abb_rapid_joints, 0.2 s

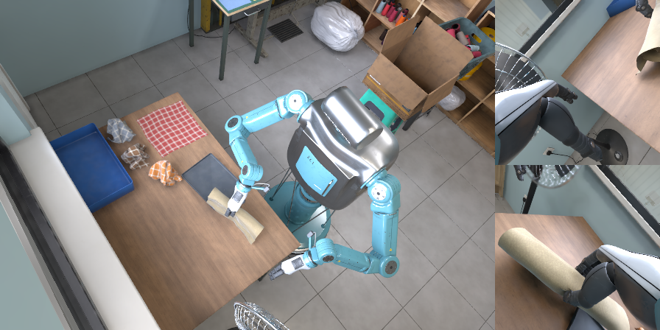R joints 53 30 -56 116 27 -87 47, 500 -90 95, 0 0 -100, 96 28 0, 27, tips 14 20 125, 20 61 126, 4 62 125. L joints 30 46 -26 125 35 -77 29, 492 230 104, 7 -2 -100, -96 25 -8, 96, tips 15 12 123, 21 -106 124, 5 -106 126. Torso joints 256. Base. Camera 948 261 1505, -39 -31 -87, -78 61 13
T_ROB_R: MoveAbsJ [53.2,29.6,-55.7,116.2,27.4,-86.6,46.9], vmax, fine, tool0;
T_ROB_R: g_MoveTo 26.8;
T_ROB_R: Set_thumb [14.1,19.5,124.7];
T_ROB_R: Set_index [20.1,61.0,125.8];
T_ROB_R: Set_middle [4.0,61.6,125.2];
T_ROB_L: MoveAbsJ [30.4,45.7,-26.2,125.1,34.6,-77.1,29.4], vmax, fine, tool0;
T_ROB_L: g_MoveTo 96.0;
T_ROB_L: Set_thumb [14.9,11.9,122.9];
T_ROB_L: Set_index [21.4,-105.6,124.3];
T_ROB_L: Set_middle [4.6,-106.3,125.6];
Set_torso [255.8];
Set_base [0.0,0.0,0.0];

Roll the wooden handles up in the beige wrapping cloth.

T_ROB_R: MoveAbsJ [52.8,36.7,-54.8,119.7,33.3,-81.8,42.4], vmax, fine, tool0;
T_ROB_R: g_MoveTo 11.8;
T_ROB_R: Set_thumb [17.3,48.3,116.7];
T_ROB_R: Set_index [19.8,42.5,118.7];
T_ROB_R: Set_middle [4.4,52.1,121.3];
T_ROB_L: MoveAbsJ [30.4,45.7,-26.2,125.1,34.5,-77.2,29.5], vmax, fine, tool0;
T_ROB_L: Set_thumb [15.7,12.2,122.7];
T_ROB_L: Set_index [21.3,-105.8,124.3];
T_ROB_L: Set_middle [4.6,-106.1,125.6];
Set_base [-0.1,0.0,0.0];
